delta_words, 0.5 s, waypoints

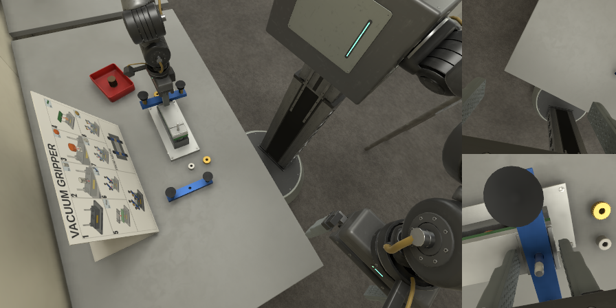R -145 721 558, 0 100 0, -45 0 89, 42. L 226 406 23, 0 100 0, -68 0 73, 110. Base. Camera 840, 11 89 44, 99 -12 0

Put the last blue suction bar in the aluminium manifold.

R right 3 up 54 near 30 L right 0 B500500500
